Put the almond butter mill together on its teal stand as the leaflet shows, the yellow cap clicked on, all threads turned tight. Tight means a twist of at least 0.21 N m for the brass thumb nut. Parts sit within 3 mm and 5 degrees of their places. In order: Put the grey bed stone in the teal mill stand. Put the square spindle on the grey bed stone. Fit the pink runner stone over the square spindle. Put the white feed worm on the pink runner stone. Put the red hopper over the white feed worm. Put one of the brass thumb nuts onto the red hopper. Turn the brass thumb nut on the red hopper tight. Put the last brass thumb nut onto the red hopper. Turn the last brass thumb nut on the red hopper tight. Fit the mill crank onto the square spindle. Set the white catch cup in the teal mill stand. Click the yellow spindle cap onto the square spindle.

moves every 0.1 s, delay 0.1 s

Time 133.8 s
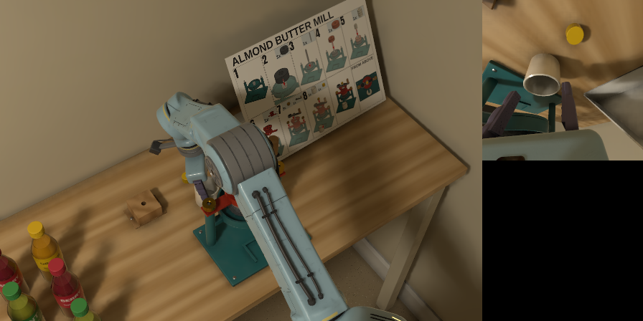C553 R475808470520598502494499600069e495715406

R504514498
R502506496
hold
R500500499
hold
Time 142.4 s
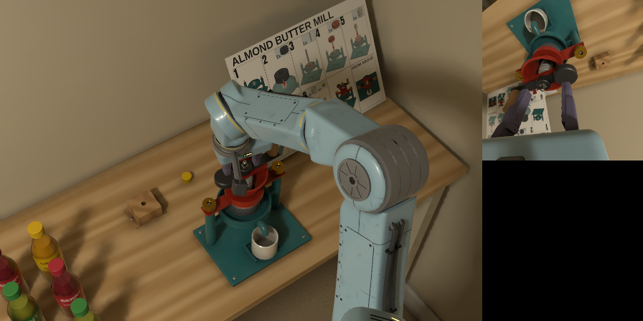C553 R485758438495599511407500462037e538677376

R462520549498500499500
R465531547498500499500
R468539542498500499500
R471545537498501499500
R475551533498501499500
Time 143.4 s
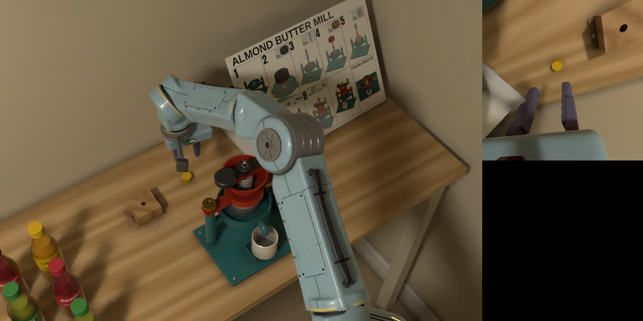C553 R460802473498600501407499462036e516719418

R497540503e493525510
R499526501
R500512500
hold
hold
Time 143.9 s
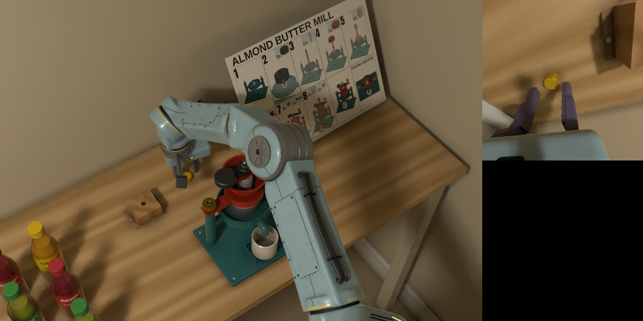C553 R459817475499600501407499462036e512731423

R501504501500500499500
R501508502
R501513501
R501514500500500500495
R502510501
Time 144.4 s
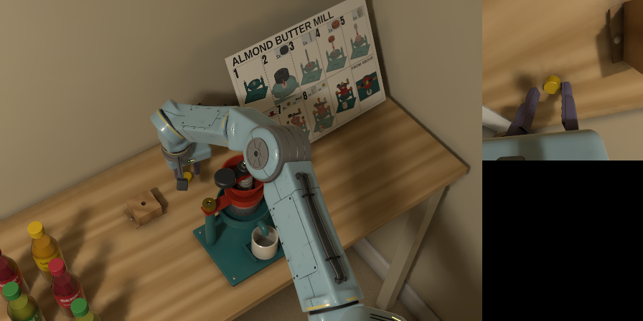C553 R460821475500600501407500462036e512733423

R503504502
R503502501
R501501500
hold
R500500500500500500469
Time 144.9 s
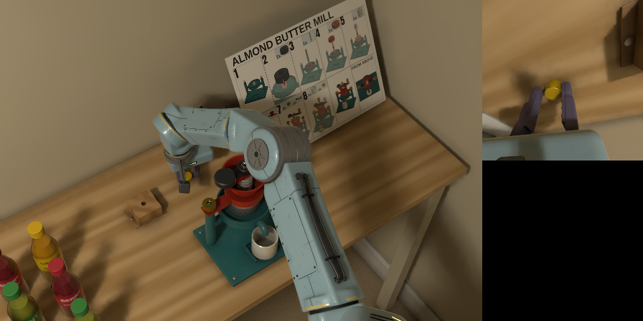C553 R461823475500600501407500462031e512734424

hold
R500500500
hold
hold
hold
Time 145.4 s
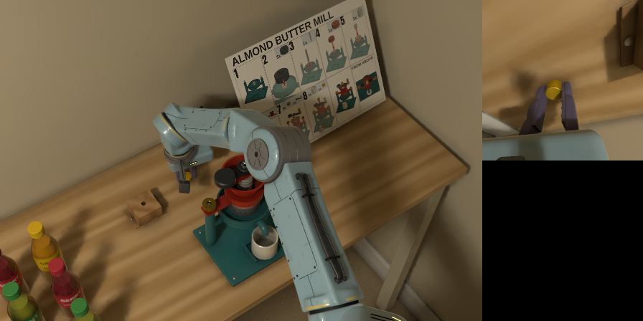C553 R461823475500600501407500462022e512734424

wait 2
R500484500
R501466499
R504450497500501500500
R508443494e513465486
R512439489500501500500e517461483
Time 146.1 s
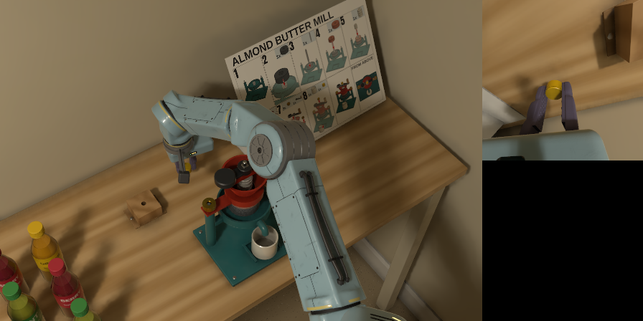C553 R462807474500600501407500463022e515722419

R515439485500501500500e519458479
R519442481500501500500
R523444478499501500500
R528448475499502500500
R531450471
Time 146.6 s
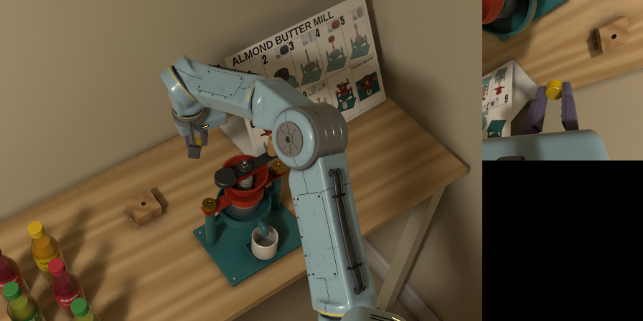C553 R472775465500600501406500465022e527699405

R534454467
R537461465500501499500e529464458
R537475466
R534489468499501500500
R522507479
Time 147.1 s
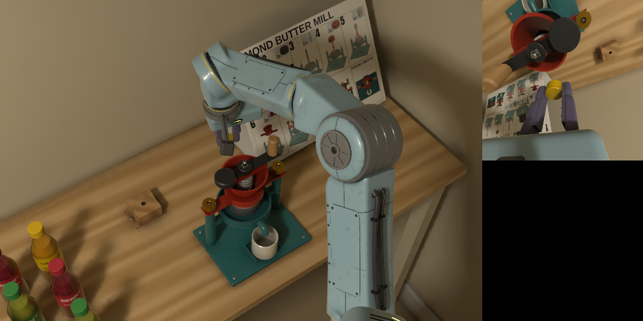C553 R490756446500600502406501467022e540681382

R510518490
R503516497
hold
R501500500
hold
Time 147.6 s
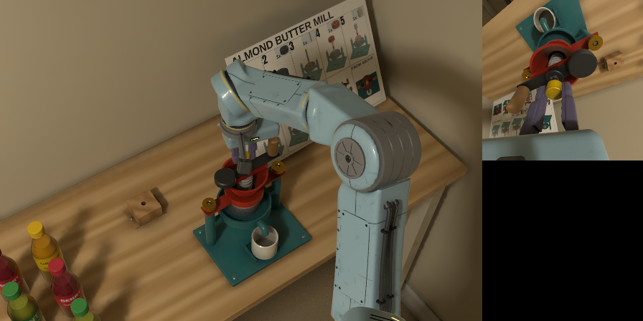C553 R494761442500600501405500468022e541680381

hold
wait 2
R501501499
R501502498
R501504499
R500506500
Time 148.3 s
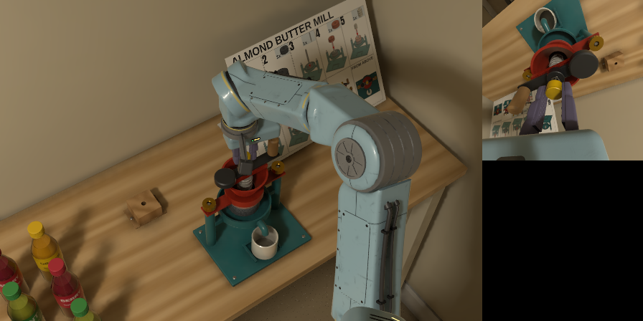C553 R495761441500600501405500467022e541680381

R500506500
R500505499
R500506500
R500506500
R500506500
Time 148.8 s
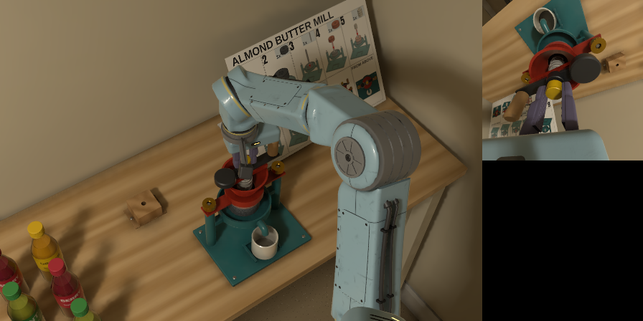C553 R494765441500600501405500467022e541681382

R500506499
R500506500
hold
hold
R500501500
R500498500
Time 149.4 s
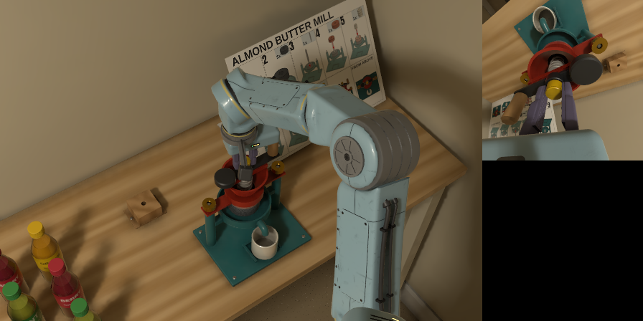C553 R494765441500600502405501467022e540681382

R500497500
hold
hold
hold
R500501500
R500502500
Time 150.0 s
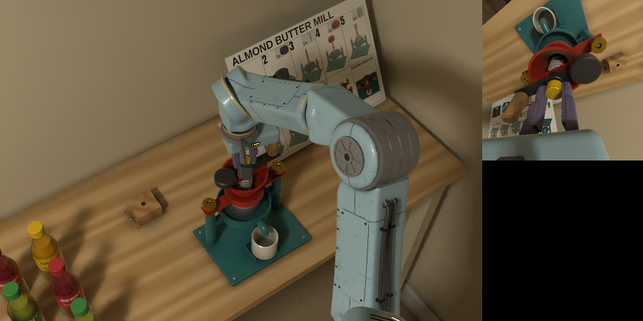C553 R494765441500600501405500467022e541681382

hold
hold
R500500500500500500513
hold
hold
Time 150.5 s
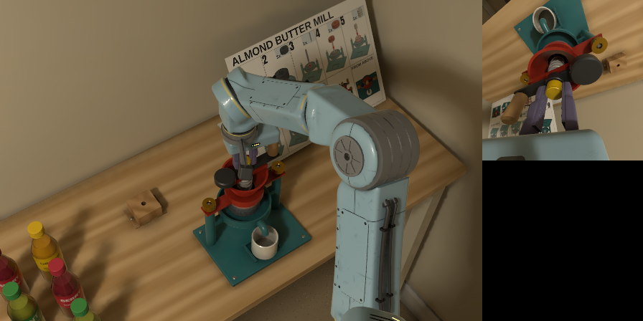C553 R494765442500600501405500467029e541681382

hold
hold
hold
R498500499
R496497498
R495486499
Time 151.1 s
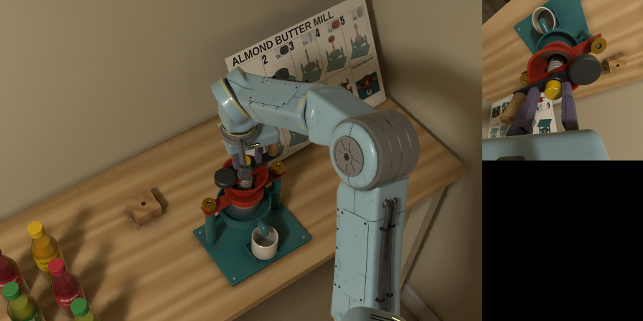C553 R494765441500600501405500468036e540681382

R495475501
R488469501500497500500
R482469498500494500500
R488474486500493500500
R500481471500493500536e505487474
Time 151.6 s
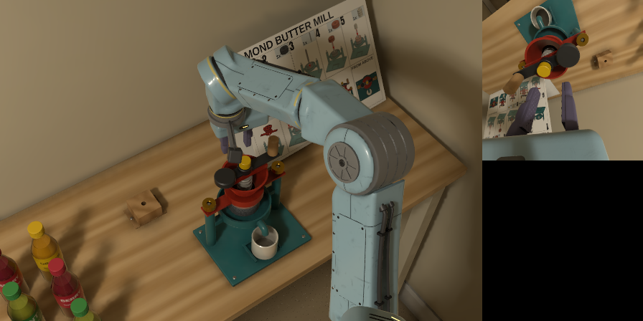C553 R488750439500600501408501461036e538678377

R513488459500492501500
R523493455500491500500
R525496458500492500500
R522498465499493500500
R518500474499495500500
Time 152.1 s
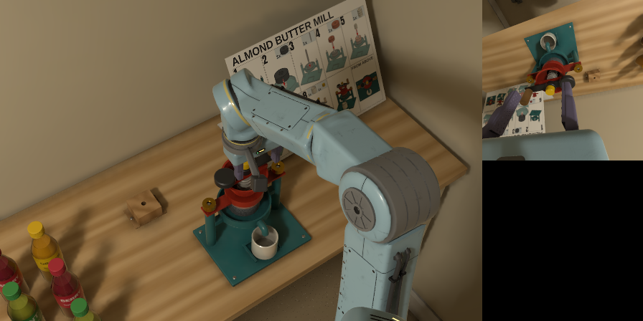C553 R496746419499600502414500449072e539670356

R513500481500497500500
R507500489
hold
hold
hold
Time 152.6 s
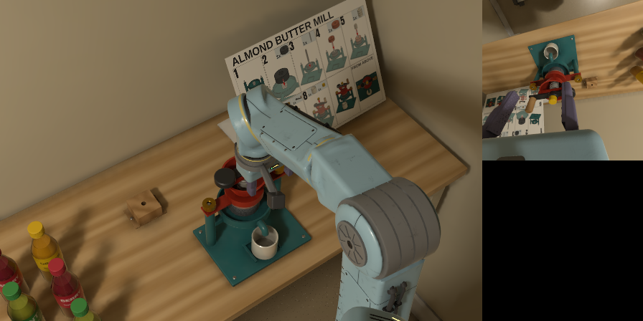C553 R501746412499600501416500446072e536668343

R500500500
hold
hold
hold
hold
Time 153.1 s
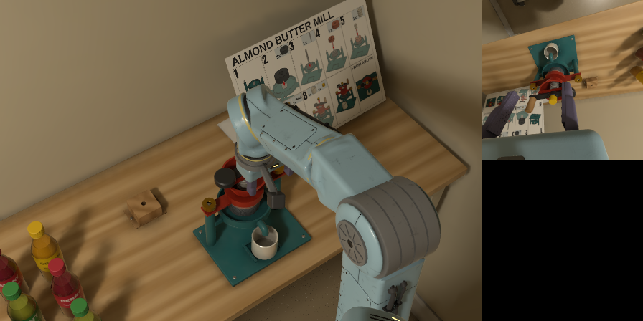C553 R501746412500600501416500446072e536668343

hold
hold
hold
hold
hold
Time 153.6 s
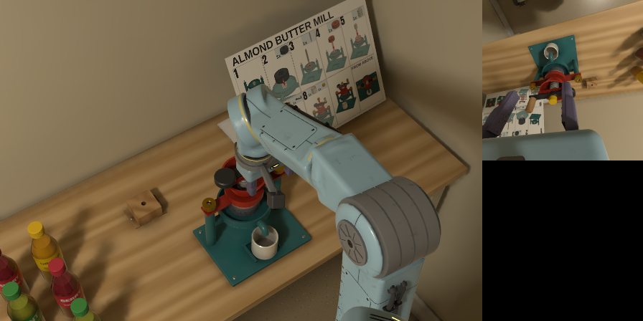C553 R501746412500600501416500446072e536668343

done
